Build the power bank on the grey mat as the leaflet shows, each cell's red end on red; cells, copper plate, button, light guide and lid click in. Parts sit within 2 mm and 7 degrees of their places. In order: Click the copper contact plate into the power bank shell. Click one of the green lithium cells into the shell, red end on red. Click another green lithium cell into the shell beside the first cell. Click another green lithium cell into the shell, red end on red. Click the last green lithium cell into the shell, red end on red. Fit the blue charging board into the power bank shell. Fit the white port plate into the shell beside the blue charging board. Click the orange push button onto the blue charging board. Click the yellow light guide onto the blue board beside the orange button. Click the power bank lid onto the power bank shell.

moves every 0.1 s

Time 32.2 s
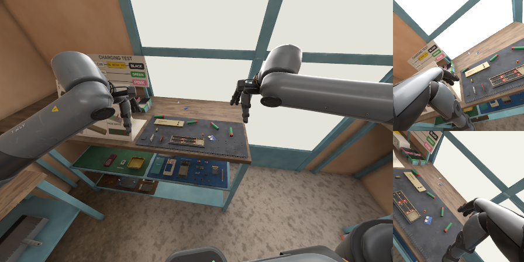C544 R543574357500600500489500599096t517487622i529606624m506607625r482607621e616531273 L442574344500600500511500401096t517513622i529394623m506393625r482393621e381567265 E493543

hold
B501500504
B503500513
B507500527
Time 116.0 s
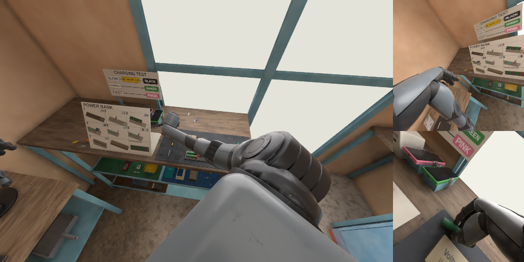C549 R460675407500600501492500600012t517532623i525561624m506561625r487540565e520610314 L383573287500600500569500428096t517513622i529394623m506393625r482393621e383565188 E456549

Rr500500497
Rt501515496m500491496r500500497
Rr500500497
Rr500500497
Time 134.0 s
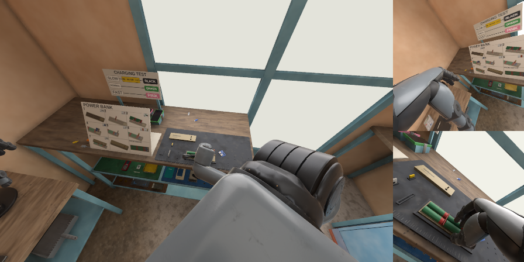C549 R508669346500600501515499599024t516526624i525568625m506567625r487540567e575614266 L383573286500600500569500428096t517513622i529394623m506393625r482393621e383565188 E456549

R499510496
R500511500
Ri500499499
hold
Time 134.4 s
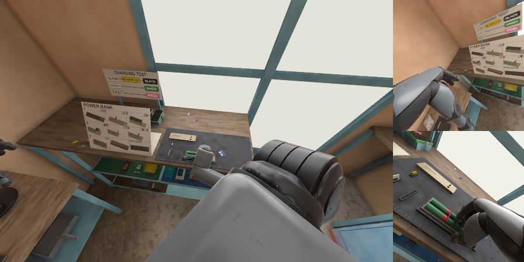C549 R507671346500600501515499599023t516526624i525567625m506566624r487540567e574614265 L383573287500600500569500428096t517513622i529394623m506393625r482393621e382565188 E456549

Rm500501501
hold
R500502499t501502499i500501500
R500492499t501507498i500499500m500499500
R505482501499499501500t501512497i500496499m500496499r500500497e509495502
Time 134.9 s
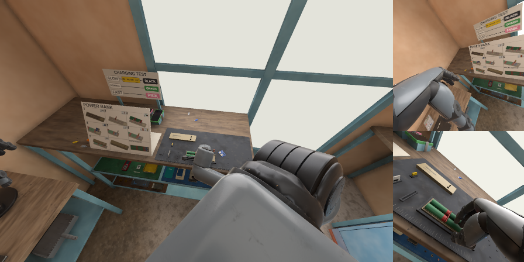C549 R507669345500600500515500599019t517531623i525566624m506566624r487540566e575614265 L383573286500600500569500428096t517513622i529394623m506393625r482393621e383565188 E456549

R522477509500492500500t501515496i499493499m500493498
R539480515500485500500i500494499r500500497
R550488520500480500500t499491502i500503501m500503501r500500502
R555496522500478500500r500500503
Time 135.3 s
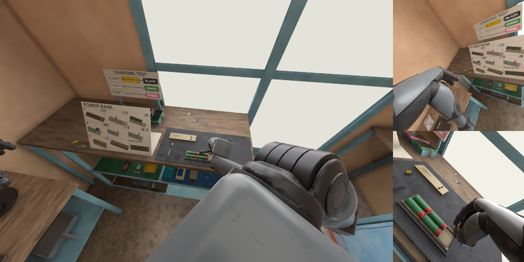C549 R525662352501600500491500600009t517536622i525562624m506563623r487540565e589602266 L383572287500600500569500428096t517513622i529394623m506393625r482393621e382565188 E456549

R551501521500479501500m500504502e539450510
R543504518500483501500e529456513
R528509511500489500500
R514512505500495500500
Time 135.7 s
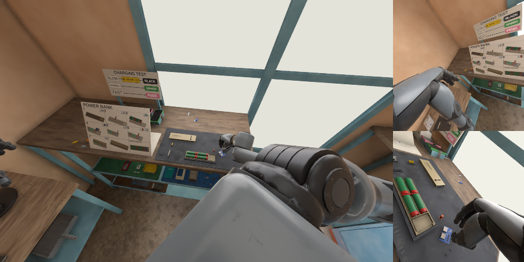C549 R541665358500600499470501595020t516529623i525565625m506565625r487540566e602585270 L383572286500600500569500428096t517513622i529394623m506393625r482393621e382565188 E456549

R505508502
hold
hold
hold
hold
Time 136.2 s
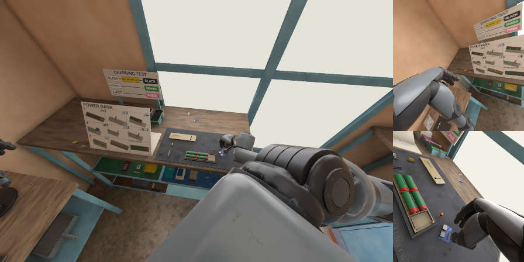C549 R541666359500600499469501595020t516529623i525565625m506565625r487540566e602585271 L383572287500600500569500428096t517513622i529394623m506393625r482393621e382565188 E456549

R495510498
R491519496
R492520497
R496516499
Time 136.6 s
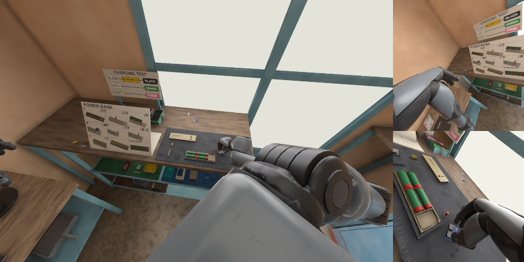C549 R539672358500600499469500595020t516529623i525565625m506565625r487540567e599590270 L383572287500600500569500428096t517513622i529394623m506393625r482393621e382565188 E456549

R499509499
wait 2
Rt501499501
hold
R501501500
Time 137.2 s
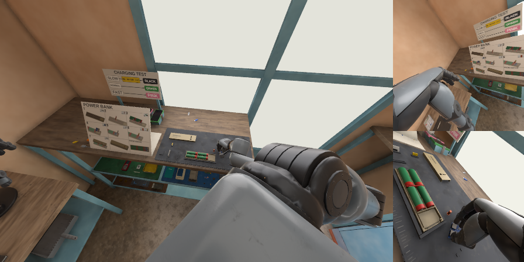C549 R539675358500600499469500595020t517529624i525565625m506565625r487540567e598592270 L383572287500600500569500428096t517513622i529394623m506393625r482393621e383565188 E456549

hold
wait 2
Rt500505500i500495500m500494500
hold
Rt500506500i500495500m500494500
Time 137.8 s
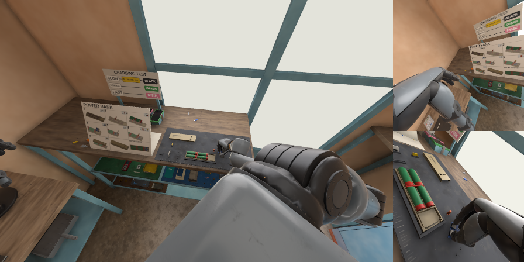C549 R539675358500600500469500595013t517532624i525562625m506560625r487540567e598592270 L383572287500600500569500428096t517513622i529394623m506393625r482393621e383565188 E456549

Rt500506500i499494500m500494500
Rt500506500m500494500
R501502500t500501499i500498499m500494499
R501502500t500506498i500497499m500499499
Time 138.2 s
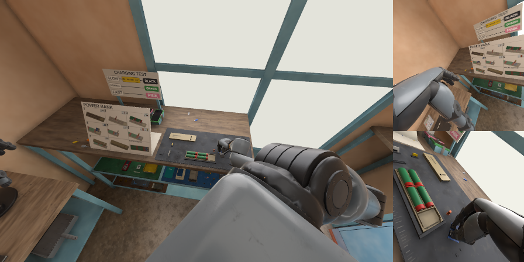C549 R539674358500600500469500595007t517533624i525561625m506553625r487540567e598592270 L383572287500600500569500428096t517513622i529394623m506393625r482393621e383565188 E456549

Rt501510497i500495498m500499498r500500498
Rt501514496i499492498m500498498r500500497
hold
Rr500500497
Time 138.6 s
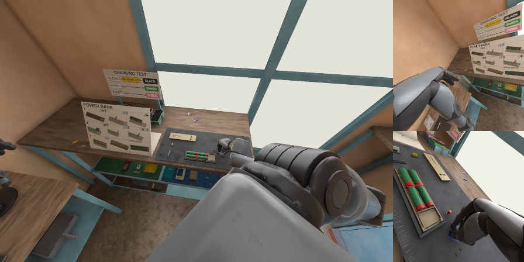C549 R539674358500600500469500595005t516534624i525561626m506551622r487540564e598592270 L383572287500600500569500428096t517513622i529394623m506393625r482393621e382565188 E456549

Rr500500497
Rr500500497
hold
R501497501r500500497
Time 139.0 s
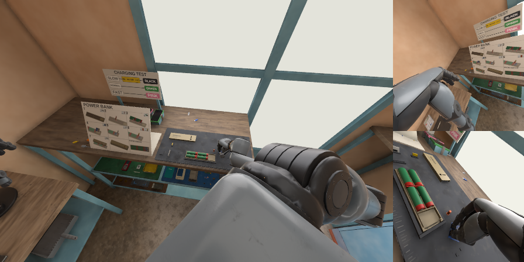C549 R539674358500600500470500595005t516534624i525561626m506551622r487540560e598591270 L383572287500600500569500428096t517513622i529394623m506393625r482393621e383565188 E456549

R501487500
R499476500500495499500
R497469499500485499500r500501498
R494475497500475499500
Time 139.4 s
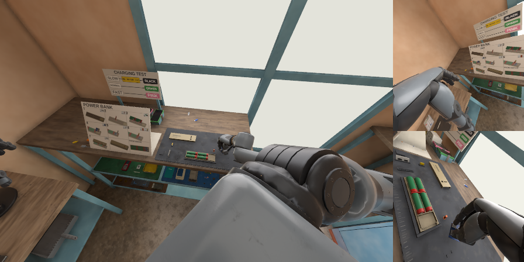C549 R538664357501600500455501590004t516535624i525562626m506551622r487541557e603582273 L383572287500600500569500428096t517513622i529394623m506393625r482393621e382565188 E456549

R491488496500467499500e513443546
R491497496500462499500r500502499e503438558
R491501496500461499500e489439565
R490501496500461498500
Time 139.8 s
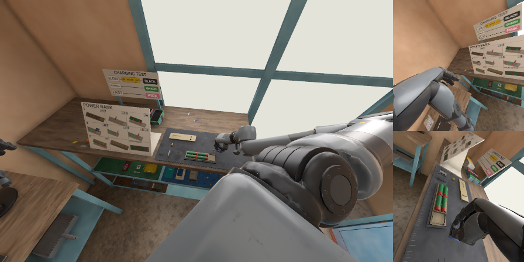C549 R534663355503600502415502552004t516536624i525562626m506551622r486543556e605558296 L383573286500600500569500428096t517513622i529394623m506393625r482393621e382565188 E456549

R490501495499461498500
R491500496499465498500
R495498499499473499500e468477535
R498498500499479499500e484493517
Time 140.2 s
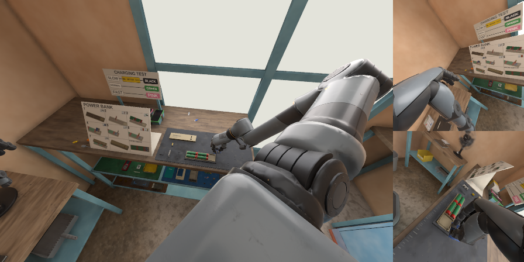C549 R531662354505600503400505507004t516536624i525562626m506551622r486543556e590541318 L383573286500600500569500428096t517513622i529394623m506393625r482393621e383565187 E456549

R498499498499481499500
R496499497499477499500
R493500495498469498500
R492501495498464497500
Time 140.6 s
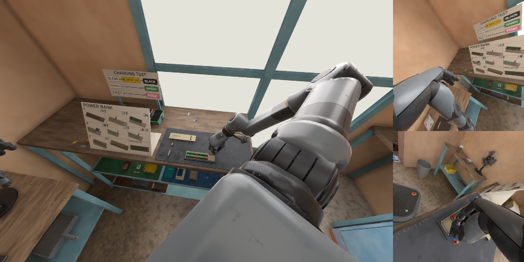C549 R528662353506600504406507468004t516536624i525562626m506551622r486543556e586544323 L383573287500600500569500428096t517513622i529394623m506393625r482393621e382565188 E456549

R492501495498462496500
R492501495497461496500
R491500496497462496500
R491502496497463496500
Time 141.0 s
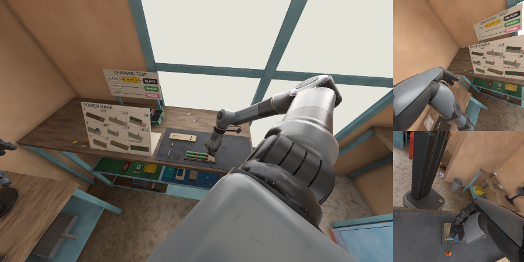C549 R525663351509599506439510422004t516536624i525562626m506551622r486543556e582554327 L383573286500600500569500428096t517513622i529394623m506393625r482393621e382565188 E456549

R492505496497466497500
R493509497498474497500
R495514498499485498500
R497514498499493499500
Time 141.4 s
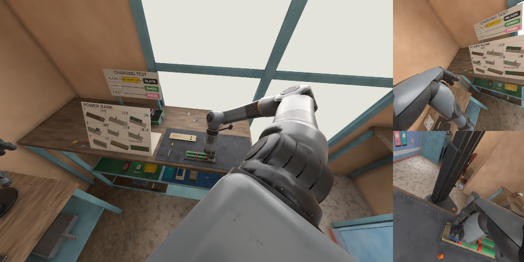C549 R524667349511599506467509406004t516536624i525562626m506551622r486543556e576563331 L383573286500600500569500428096t517513622i529394623m506393625r482393621e383565188 E456549

R499507499500497500500
hold
hold
hold
hold
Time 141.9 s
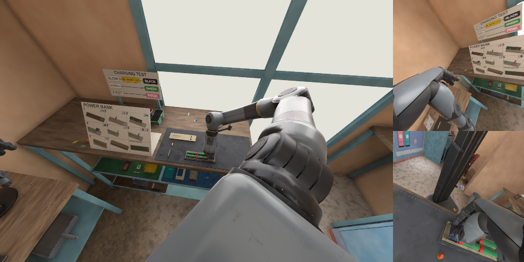C549 R523668350511599507469510405004t516536624i525562626m506551622r486543556e575564332 L383573287500600500569500428096t517513622i529394623m506393625r482393621e383565188 E456549

hold
hold
R501502501498501501500
R502504502496501502500
R503504503495501502500
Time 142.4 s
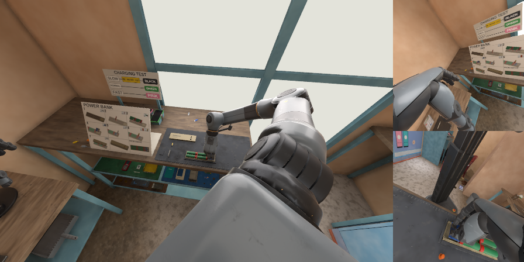C549 R524669350509599504468506406004t516536624i525562626m506551622r486543556e575566332 L383573287500600500569500428096t517513622i529394623m506393625r482393621e383565188 E456549

R502504503496501501500
R500505501499501498500
R498505499501501497500
R498502498501500498500
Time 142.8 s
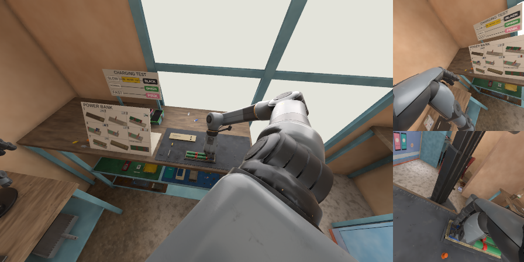C549 R524671350511599501467504406004t516536624i525562626m506551622r486543556e573568332 L383573286500600500569500428096t517513622i529394623m506393625r482393621e382565188 E456549

R498501498
R498501498
R499501499499500501500
R500501501496500503500
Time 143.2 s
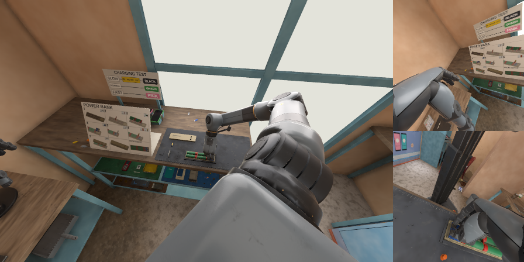C549 R523672350511599500467504406004t516536624i525562626m506551622r486543556e573569332 L383573287500600500569500428096t517513622i529394623m506393625r482393621e382565188 E456549

R501502502495500506500
R502503502496500507500
R502504501497500506500
R502505501499500504500
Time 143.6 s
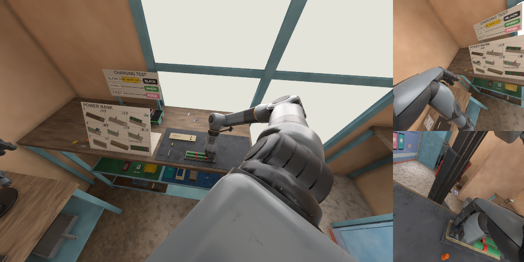C549 R524673350502600494467495406004t516536624i525562626m506551622r486543556e573572331 L383573287500600500569500428096t517513622i529394623m506393625r482393621e382565188 E456549

R501504500500500503500
R500500500500500500500
hold
hold
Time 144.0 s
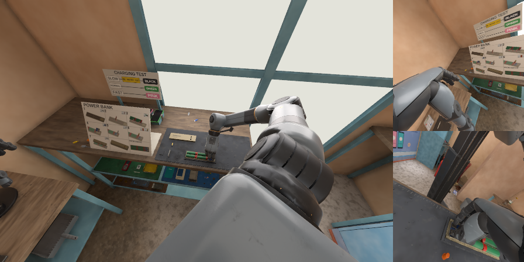C549 R524673350501600494467494406004t516536624i525563626m506551622r486543556e573572331 L383573287500600500569500428096t517513622i529394623m506393625r482393621e382565188 E456549

hold
hold
hold
Rt501503499i500499499
Rt500497500i500502500
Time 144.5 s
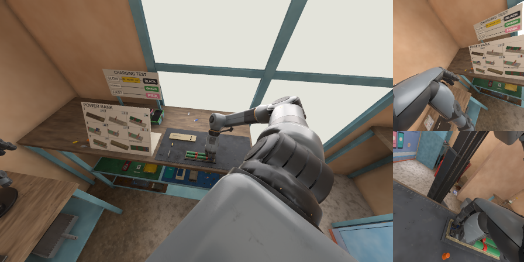C549 R524673350501600494467494406004t516536623i525564626m506551622r486543556e573572331 L383573287500600500569500428096t517513622i529394623m506393625r482393621e382565188 E456549

Rt500498499i500502500
Ri500503500
Rt499497499i500503500
Rt499497500
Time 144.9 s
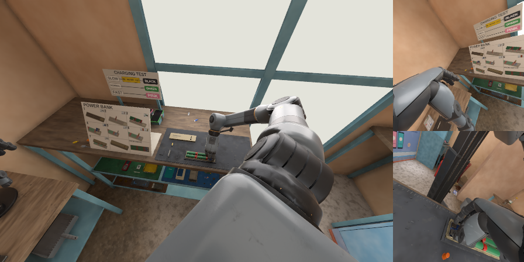C549 R524673350501600494467494406008t516534622i525566626m506551622r486543556e573572331 L383573287500600500569500428096t517513622i529394623m506393625r482393621e383565188 E456549

Rt499498501i500502500
Rt500499501i500503500
Rt500500501
Rt500500501
Ri500503500
Rt500498501i500503501
R500499500i500502501
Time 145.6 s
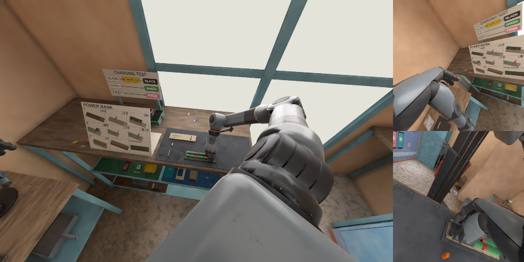C549 R524673350501600494467494406009t515534624i525568626m506551622r486543556e573572331 L383573287500600500569500428096t517513622i529394623m506393625r482393621e383565188 E456549

R500493500t500499500i500499500
R499484500500501500500i500498499m500501500
R493473501500504500500t501497499i500501499m500510501r500499503
R483467502500510499500t501494500i500503499m500514502r500499505
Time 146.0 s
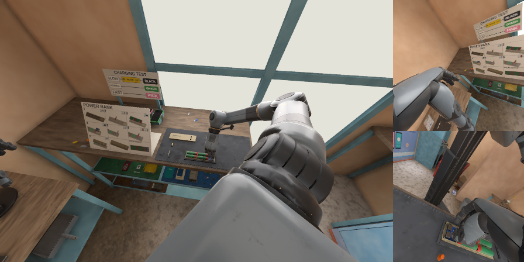C549 R523666350501600494465495407012t516532624i525568625m506554623r486543557e575567331 L383573286500600500569500428096t517513622i529394623m506393625r482393621e382565187 E456549

R465477505501521498500t501495500i500501500m500512502r500499505
R448491507501531498500i500498500m500507501r500499505
R441500508501535499500i500497500r500499505
R440501509502536499500r500499505
